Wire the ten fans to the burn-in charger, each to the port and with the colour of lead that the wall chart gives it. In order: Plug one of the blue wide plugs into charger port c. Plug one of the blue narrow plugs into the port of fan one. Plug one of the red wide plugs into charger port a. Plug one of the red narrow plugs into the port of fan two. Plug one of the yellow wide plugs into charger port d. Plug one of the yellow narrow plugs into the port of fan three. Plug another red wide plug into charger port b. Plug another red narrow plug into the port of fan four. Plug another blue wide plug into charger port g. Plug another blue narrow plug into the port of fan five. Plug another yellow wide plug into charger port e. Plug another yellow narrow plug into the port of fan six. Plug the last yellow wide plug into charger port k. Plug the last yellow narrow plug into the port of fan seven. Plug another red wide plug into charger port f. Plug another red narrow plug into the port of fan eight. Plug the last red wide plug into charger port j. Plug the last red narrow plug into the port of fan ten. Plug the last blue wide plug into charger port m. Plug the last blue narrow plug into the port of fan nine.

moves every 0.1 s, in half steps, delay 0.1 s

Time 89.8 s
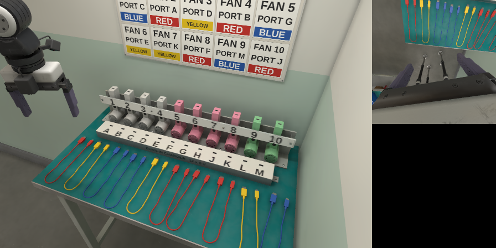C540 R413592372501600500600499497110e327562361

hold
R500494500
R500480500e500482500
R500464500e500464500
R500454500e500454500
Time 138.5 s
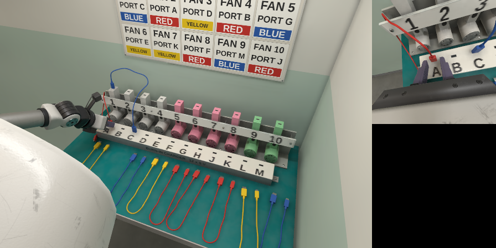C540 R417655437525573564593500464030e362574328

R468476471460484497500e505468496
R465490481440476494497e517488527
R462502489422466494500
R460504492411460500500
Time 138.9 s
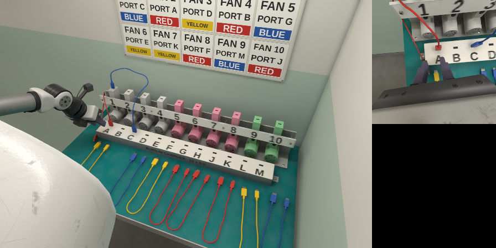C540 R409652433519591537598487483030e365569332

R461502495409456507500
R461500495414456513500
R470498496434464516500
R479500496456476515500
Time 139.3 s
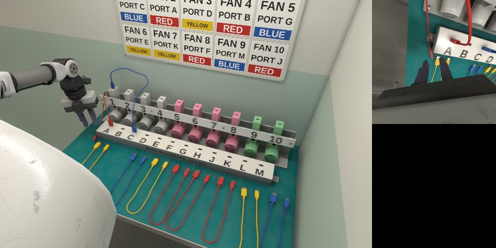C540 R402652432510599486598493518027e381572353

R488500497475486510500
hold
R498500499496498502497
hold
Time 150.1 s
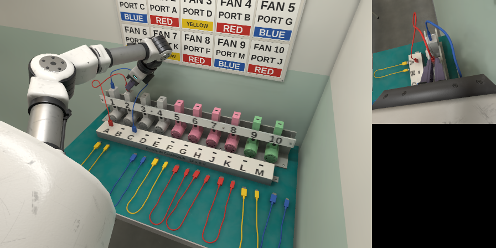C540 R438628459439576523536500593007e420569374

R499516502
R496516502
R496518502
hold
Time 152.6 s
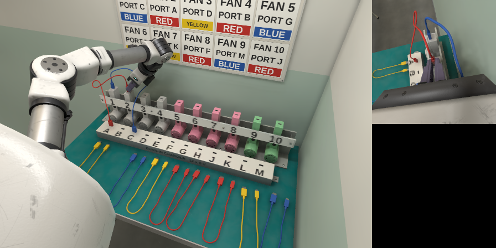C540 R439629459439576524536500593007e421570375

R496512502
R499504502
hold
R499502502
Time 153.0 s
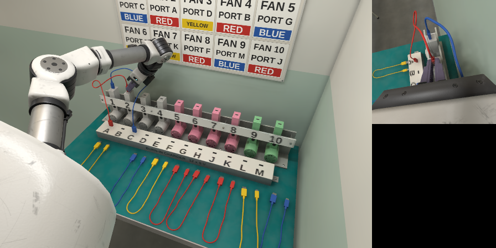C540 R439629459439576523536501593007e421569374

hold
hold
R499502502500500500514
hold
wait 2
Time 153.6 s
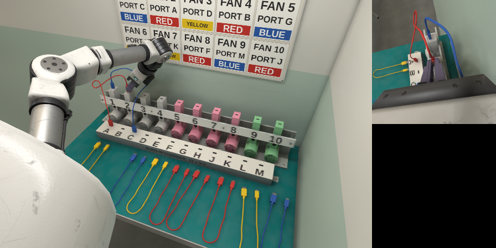C540 R439629459439576523536501593014e421569374

hold
hold
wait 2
R505488499501502494500
R511468497501504487500
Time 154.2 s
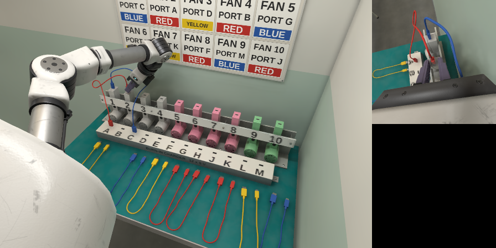C540 R439629459441577523536500593021e420569374

R516438496503508469500
R521414496501512452500
R513400494501518433500
R506398487502522424500
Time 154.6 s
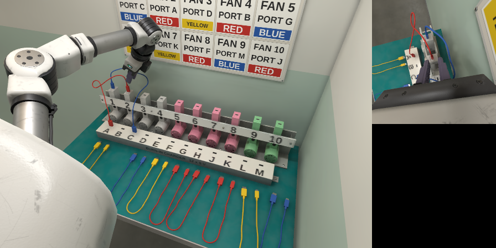C540 R443613458469591528542487590021e408562368

R486416466501516426500e382512440
R473442441499506436504
R457476417495490455500
R450500401493476470506
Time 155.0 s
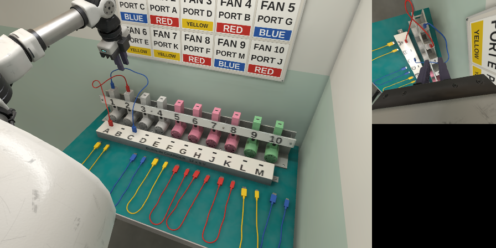C540 R437601448511595529536469588021e386565355

R446514392489468479500
R444520388488466481500
R444522393487464483500
R444528400490460482503
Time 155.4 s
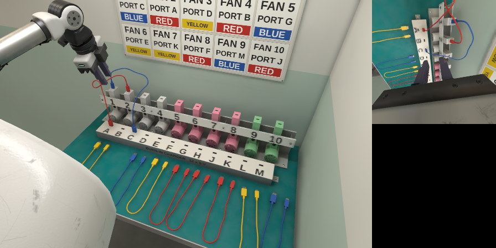C540 R426604426518595527510471595027e368568336

R449548422495450478500
R451570446501436472500
R453592474506424464500
R454604491510418457500
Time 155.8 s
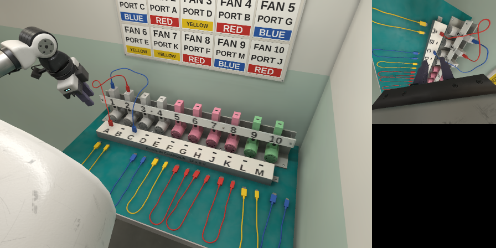C540 R416616415522591536465473590030e357577317

R459608498511416451500
R460608501512420449500
R466604502513430452500e495618427
R475600506511442460500e506620440
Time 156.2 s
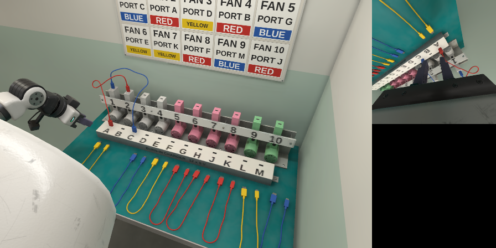C540 R408638415526578557417488555030e353598300

R487592511511458471500e514602462
R494582513509470485500
R498562511507482493500
R500540507505488496500
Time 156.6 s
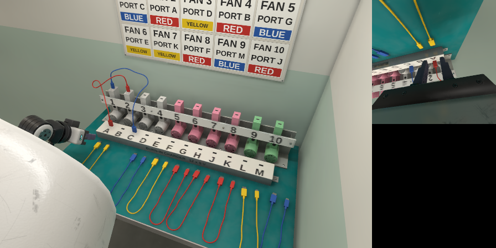C540 R406655417523570567406498533030e356616295

R499520502
R500506500
hold
hold
R501514505
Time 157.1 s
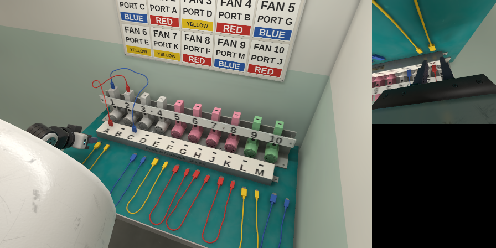C540 R406657417522569569405499531030e357619294

R504530512498500499500
R507546519
R505550522
R506540518
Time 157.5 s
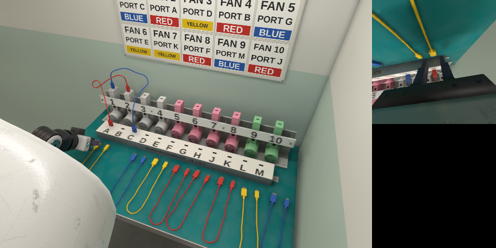C540 R407665421522570568405500531030e359623297

R504524509
hold
hold
hold
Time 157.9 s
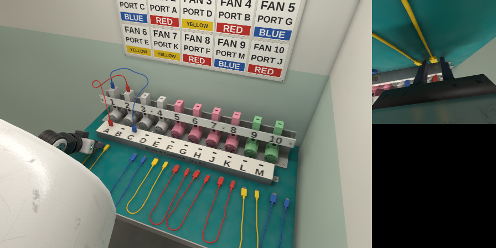C540 R408668422522570568405499531030e360624299

R500500500500500500470
hold
hold
hold
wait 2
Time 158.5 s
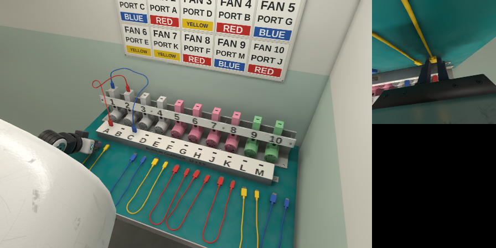C540 R408668422522570568405499531016e360624299

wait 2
R500484500
R500464500499502502500
R504430498501506505500
R511406493502510508500
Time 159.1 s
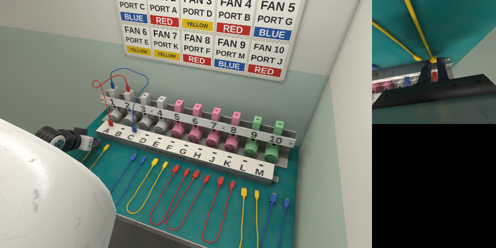C540 R408661422522570568405498533016e358620299

R522388487503516514500
R531384484505520519500
R536382480505524522500
R536384480505526522500
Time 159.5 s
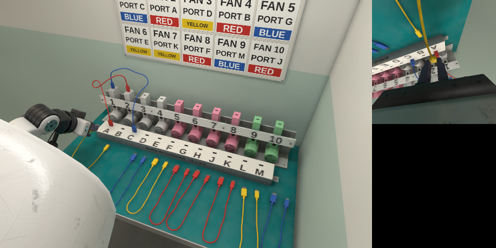C540 R414638419522571567411485544016e354605302

R538384481505526522500
R538384481505526522500
R539382479505526522500
R536382480505526522500
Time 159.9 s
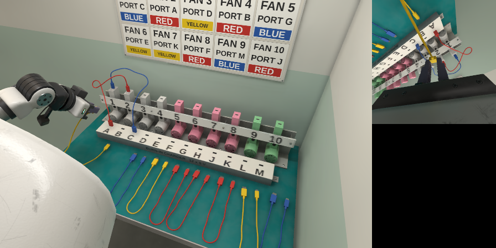C540 R421614414523572566424471558016e353587305

R538384481505526522500
R535384481505526522500
R532382482508526521500
R527380486510528522500
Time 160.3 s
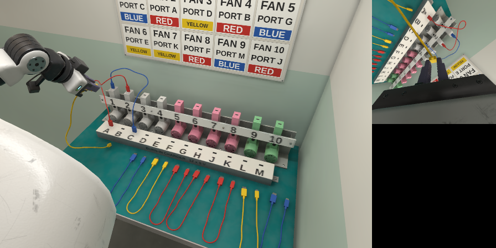C540 R428590410523573565442457569016e356571308

R521382492513528522500
R519388495514528520500
R534416490513524517500
R557446483511518513500
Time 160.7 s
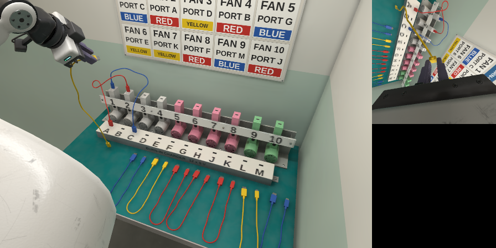C540 R433568409525570566462444574016e359562311

R583480476506512509500
R599500472505508508500
R607510467503506507500e532464548
R610512466503506507500e536478567
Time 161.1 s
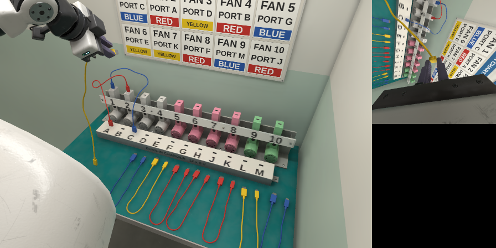C540 R452566403525569567471439574016e364554318

R609512468501508505500e543494587
R607512467501508505500e554498596
R607510467501508505500e565508608
R608512465503506507500e577506608
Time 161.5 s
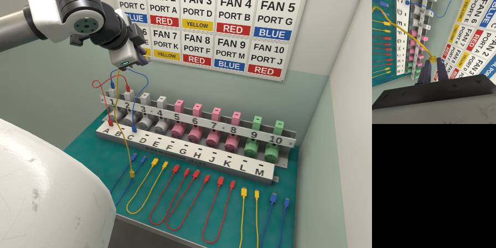C540 R474568396526570567478437574016e375553337

R609512468503506507500e589502604
R606514469503506507500e597500594
R593522470504510509500e590506579
R577536474504514512500e571500553
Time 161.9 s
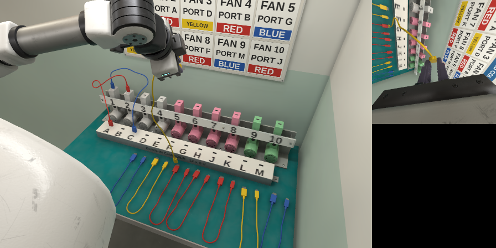C540 R496571390526570567485434574016e393554356

R541566483507518516500e533510527
R508592491510524522500
R483612497510528525500
R475618499511530528500
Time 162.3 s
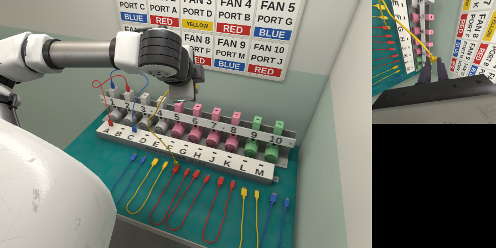C540 R500588387526569567506429570016e395558360

R472620499511530528500
R468618502510532530500
R456610506511534532500
R444600515513538536500
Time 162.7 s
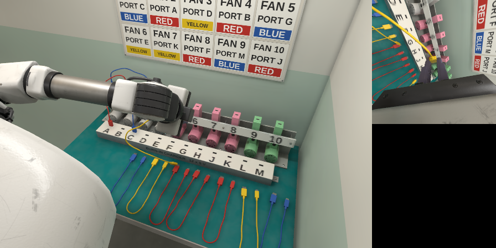C540 R493612388526569567536428560016e388565357

R427586528514544542500
R413576536517548545500
R406570539518548546500
R406570539518550546500
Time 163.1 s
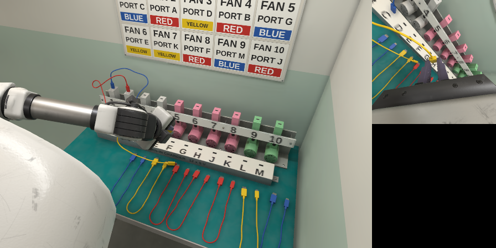C540 R477629395527569567572439534016e374566344

R404568542517550548500e454494430
R404568542519550549500e460504438
R412566545520548548500e468518452
R426562551518548546500e479522473
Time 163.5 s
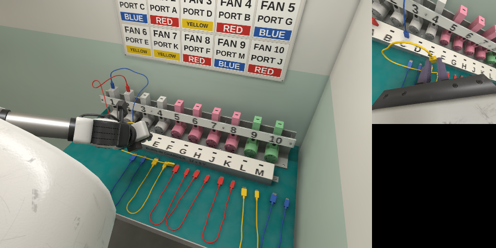C540 R458643403527569567594466498016e366567331

R458548568517546545500e502514513
R489536580516542543500e525508548
R514526581512532531500e533514560
R523522570508522521500e534516556
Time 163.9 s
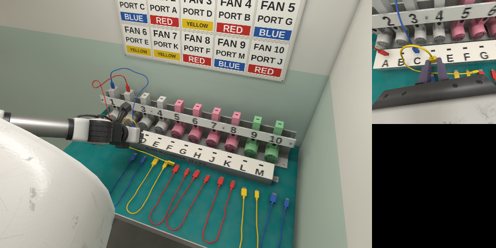C540 R453651418527569567595495468016e368570337

R519516549
R511510528
hold
R501502503
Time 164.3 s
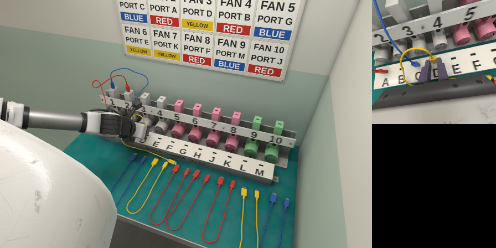C540 R456654425526569567593500464016e372572343

hold
hold
hold
R500502500499500502500
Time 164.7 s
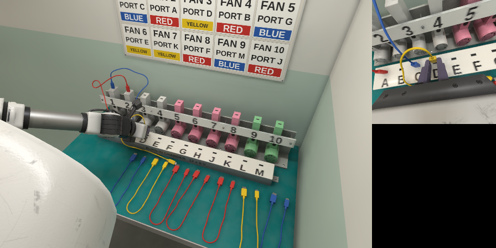C540 R456654425526569567593500464016e372572343

R502506501498502503500
R501508503
R501510503496500502500
R499510502
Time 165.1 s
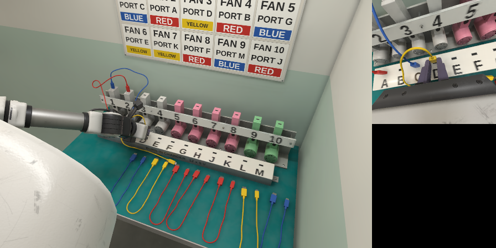C540 R456655426526571566593501463016e373571344

R499510502
R499510502
R499510502
R501512503
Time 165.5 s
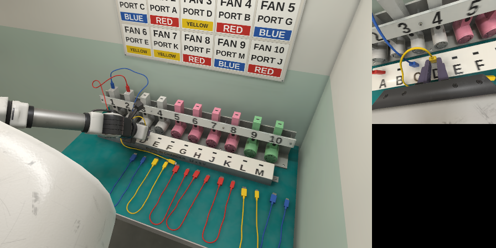C540 R456656426525571566593501463016e373572345

R503512502
R503514502
R502514504
R502516504
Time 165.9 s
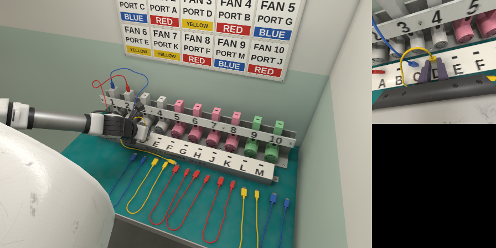C540 R456657426525571566593501463016e373573345

R502520504
R501522505
R501520505
hold
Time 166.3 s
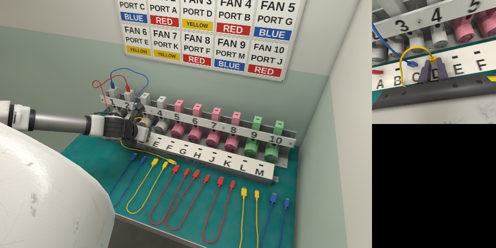C540 R456658426525571566593501463016e373575345

hold
R502508501
R500500500
R499498497
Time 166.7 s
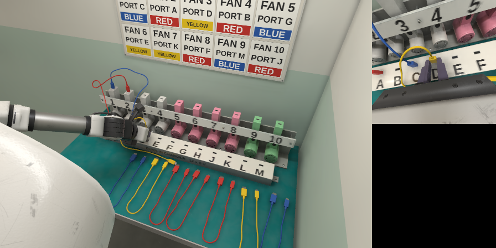C540 R456658426525571566593501463016e373574345

hold
hold
R501498498500500500514
hold
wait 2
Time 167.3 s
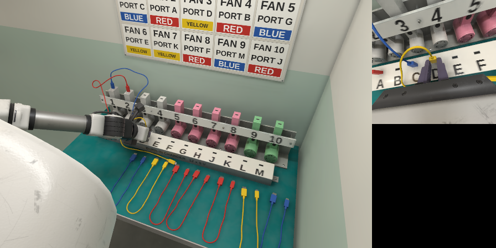C540 R456658426525571566593501463016e373574345

hold
hold
hold
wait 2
R495490492
